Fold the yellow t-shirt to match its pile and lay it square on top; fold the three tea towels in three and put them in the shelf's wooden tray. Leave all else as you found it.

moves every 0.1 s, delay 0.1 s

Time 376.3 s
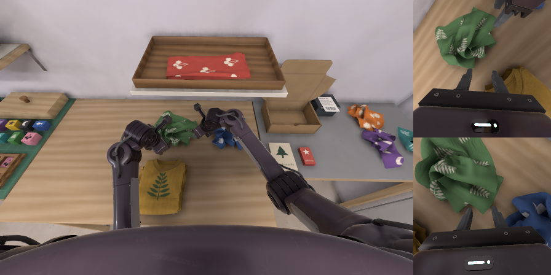C555 R489660371466588533570500572044e556606281 L455642345509590542565527429045e454621238 E500555

R500499500
hold
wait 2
R500501500
R499504501
R497506501
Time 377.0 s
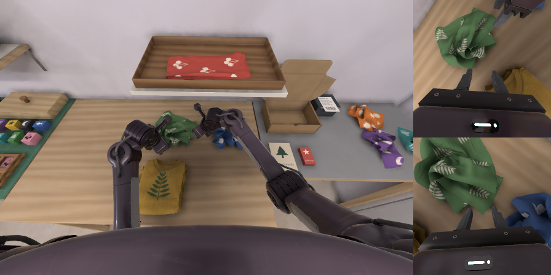C555 R489660372466588533570500572044e556606282 L455642345509590542565527429045e453621239 E500555

R497507502
R497507502
R497507502
R497507502
R497507502
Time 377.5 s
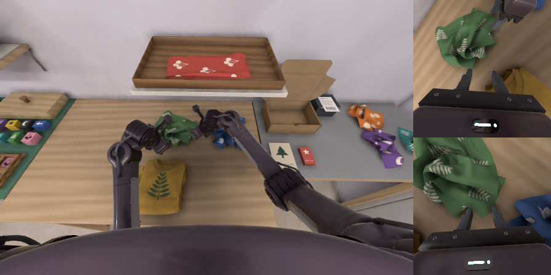C555 R487664373466588533570500572044e554605283 L455642345509590542565527429045e453621239 E500555

R497505502
R498504501
hold
hold
R501501499
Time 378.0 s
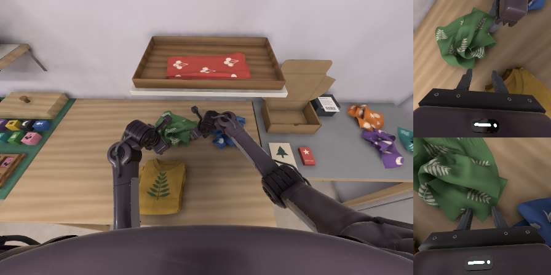C555 R486667375466588533570500572044e553604285 L455642345509590542565527429045e453621239 E500555

hold
hold
R501501499500500499497
hold
hold
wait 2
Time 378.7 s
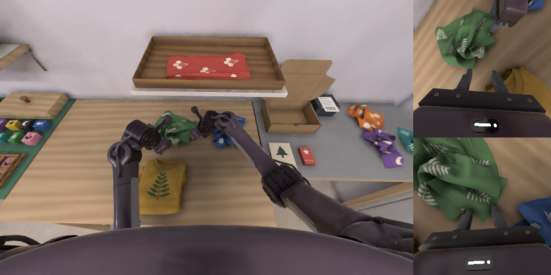C555 R486667375466588533570500572044e553604285 L455642345509590542565527429045e453621239 E500555

R501501499500500500497
hold
hold
R501501499500500500497
hold
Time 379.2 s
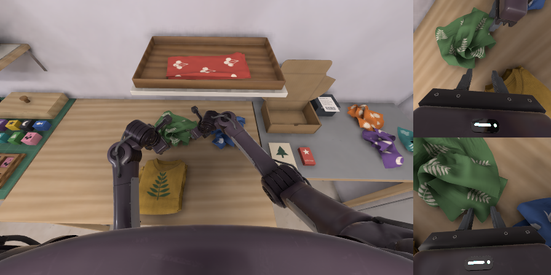C555 R486667375466588533570500572035e553603285 L455642345509590542565527429045e453621239 E500555

hold
R501501499500500499497
hold
hold
R501501498500500500497
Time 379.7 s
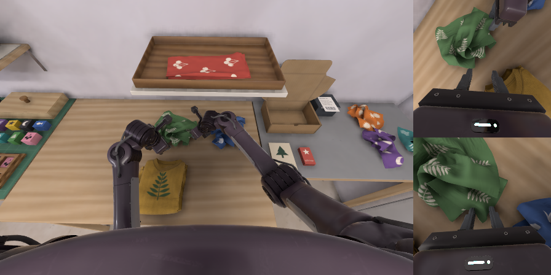C555 R486667375466588533570500572032e552603285 L455642345509590542565527429045e453621239 E500555

hold
R502501498
R502501498500500500496
hold
R502501498
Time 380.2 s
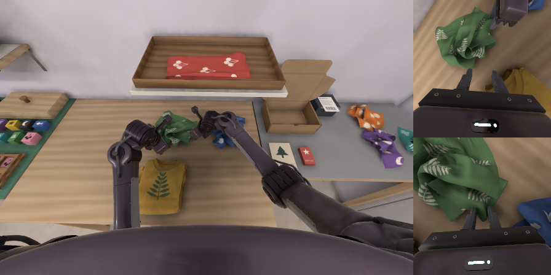C555 R486667375466588533570500572026e553604285 L455642345509590542565527429045e453621239 E500555

R502501498500500500497
hold
R502501498499500499497
hold
hold
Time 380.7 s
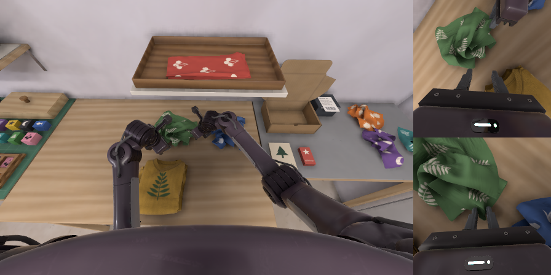C555 R486667375466588533570500572020e553604285 L455642345509590542565527429045e453621239 E500555

R502500498500500500497
hold
hold
R502501498500500500497
hold
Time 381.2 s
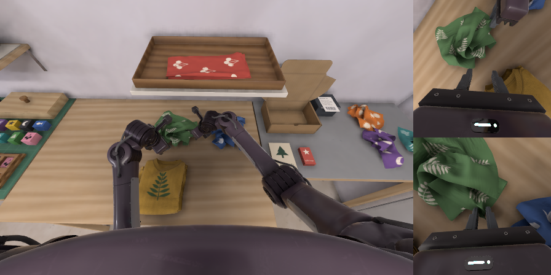C555 R487667375466588533570500572014e553604285 L455642345509590542565527429045e453621239 E500555

hold
R502501497499500500497
hold
hold
R502501498500501499497
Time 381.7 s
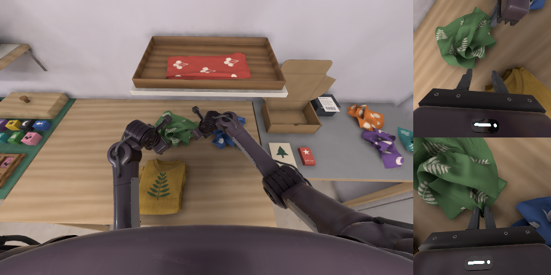C555 R487667375466588533569500572011e553604285 L455642345509590542565527429045e453621239 E500555

hold
R501500497500500500500
hold
hold
R501501498499500500497
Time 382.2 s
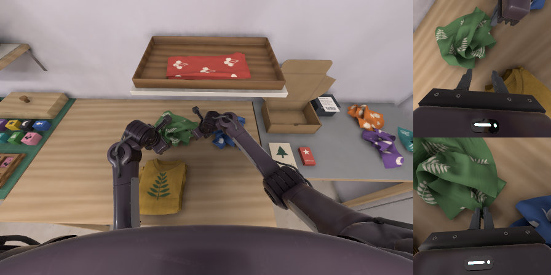C555 R487667374466588533570500571006e554604284 L455642345509590542565527429045e453621239 E500555

hold
R502501499500500500504
R502501499500500500495
hold
R503501498
hold
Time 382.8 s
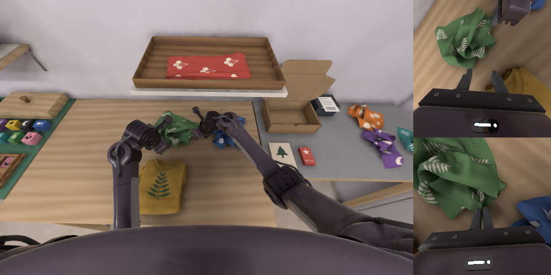C555 R487667374466588533570500572004e554604284 L455642345509590542565527429045e453621239 E500555

hold
hold
R503501498
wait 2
R503499497
R503497495
R503494494
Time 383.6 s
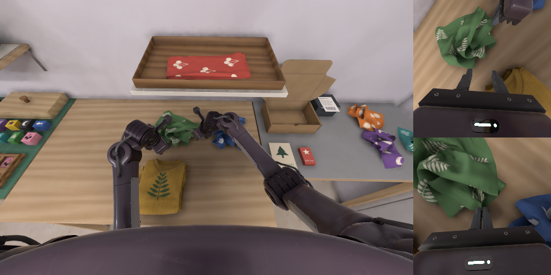C555 R488667373466588533570500572003e554605284 L455642345509590542565527429045e453621239 E500555

R503491494 L500499499
R503491493
R504492492
R505491491e507502497
R505489489
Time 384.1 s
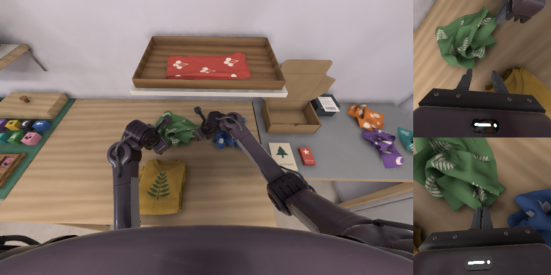C555 R490663370466588533570500571003e557607281 L455642345509590542565527429045e454621239 E500555

R506489487501500498500
R508488485502501497500
R510486483502501496500
R512485481503501496500
R513485480503501496500
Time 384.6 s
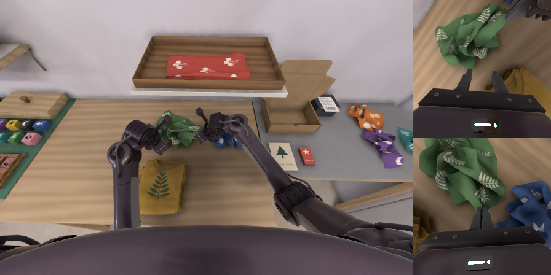C555 R494656362471589536571495571003e562610276 L455642345509590542565527429045e453621239 E500555

R515485479502502496500
R515485480502502496500
R515486481502501496500
R515486482502501496500
R516486484501502496500
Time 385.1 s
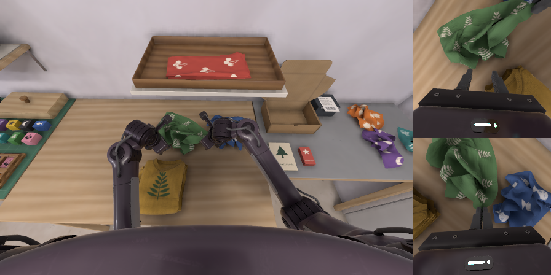C555 R502649352478589541572487568003e566615266 L455642345509590542565527429045e453621239 E500555

R516487485500502497500
R515488486500503497500
R515488487500503497500
R516488488500502498500e471506479
R516490488500502498500e473505477
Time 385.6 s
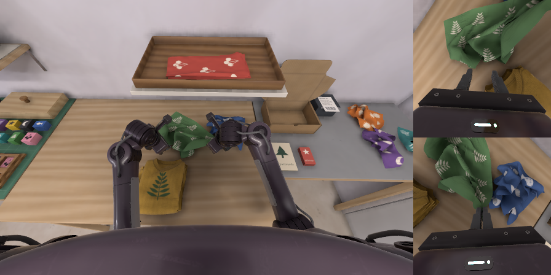C555 R511642345484589542574482565003e559619257 L455642345509590542565527429045e453621239 E500555

R515491488500502497500e480502481
R515491490500502497500e487501485
R514492492500502498500e491500487
R513492493500501498500e493500490
R511493494500501498500e494499494
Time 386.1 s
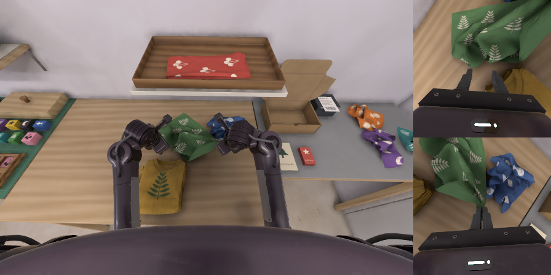C555 R519637339489590542575480563003e547620246 L455642345509590542565527429045e453621239 E500555

R506496496e496499498
hold
hold
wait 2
L502501503501498499500
L503502507502495498500
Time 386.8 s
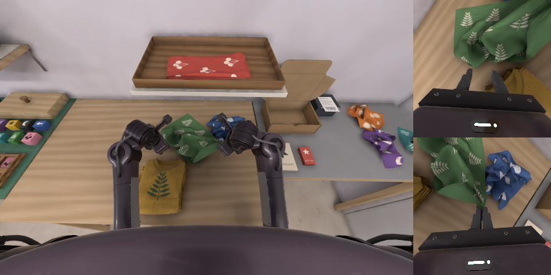C555 R521636338491590542575479562003e545620244 L455642345509590542565527429045e453621239 E500555

L503503509503494498500
L504504510504494498500
L504505512505494497500
L505504513505494496500
L506504514505493496500
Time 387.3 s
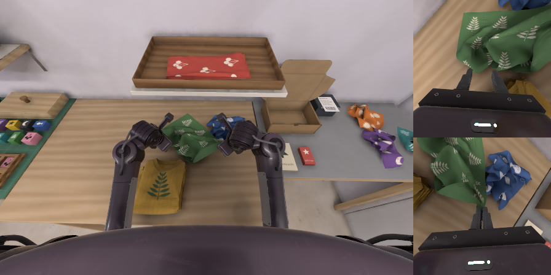C555 R521636338491590542575479562003e545620244 L457645351507587549573528438045e442621240 E500555

L506504516505492496500
L505504517506491496500
L506504518506491496500
L507505518505491496500
L507504519505491495500
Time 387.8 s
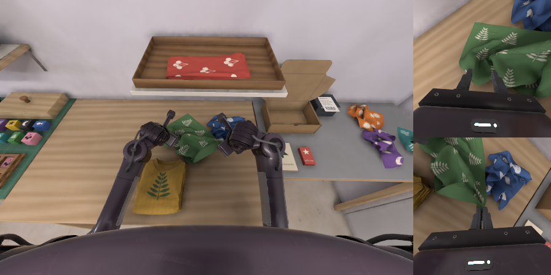C555 R521636338491590542575479562003e546620244 L460648360505581558584528453045e431620244 E500555

L507503521504491495500
L508503522503491495500
L509503523502491495500
L509503523502491494500
L510502523503491494500
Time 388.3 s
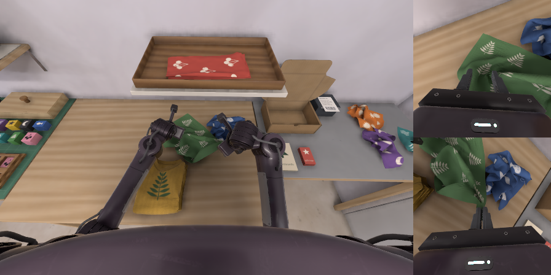C555 R521636338491590542575479562003e546620244 L464650373502577563593522470045e430618253 E500555

L509502523502491495500
L508503522502492495500
L507504521501492495500
L506505519498493495500
L505504519496494496500
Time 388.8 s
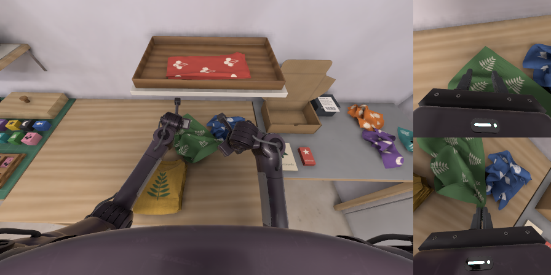C555 R521636338491590542575479562003e545620243 L468653386499575566598513487045e437616264 E500555

L504506517495496497500
L504506516494496497500
L504506515494496497500
L504506514495496497500
L503506512496497497500
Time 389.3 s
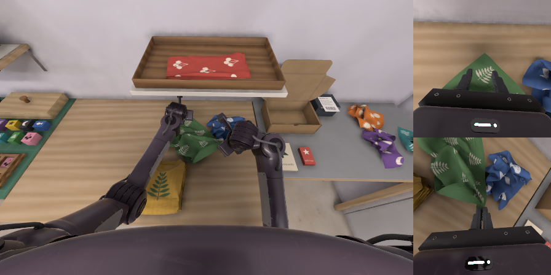C555 R521636338491590542575479562003e545620243 L470657396499581558600505495045e446609277 E500555

L502505510496497498500
L502505509496497498500
L502504508497498498500
hold
L500499500
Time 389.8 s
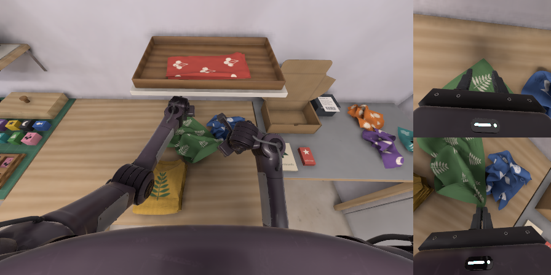C555 R521636338491590542575479562003e545620243 L472660402499586552600500501045e451602286 E500555

hold
L499499498
hold
L500500499
L500502500499499500500
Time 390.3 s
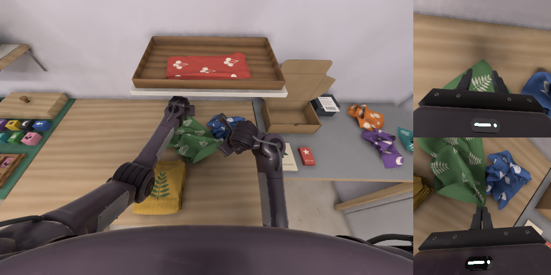C555 R521636338491590542575479562003e545620243 L472660403500586551600500501045e451602286 E500555

L500503501498499500500
L499504502498500500500
L500506503498500500500
L500506503498500500500
L500506502497500500500
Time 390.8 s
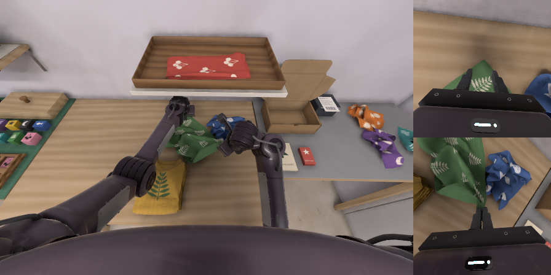C555 R521636338491590542575479562003e545620243 L471663404499587549600500501045e453598290 E500555

L499506502497500500500
L500505502498500500500
L500504501498500500500
L500502499
L499501497499500500500
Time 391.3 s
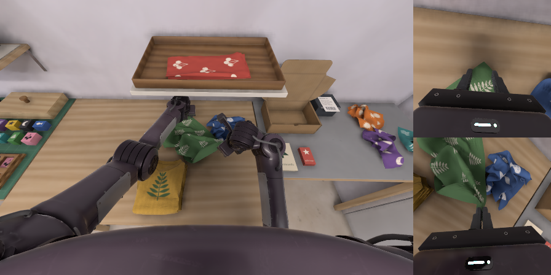C555 R521636338491590542575479562003e545620243 L472667407499590544600500501045e455588298 E500555

hold
hold
hold
L499501496500500500496
hold
hold
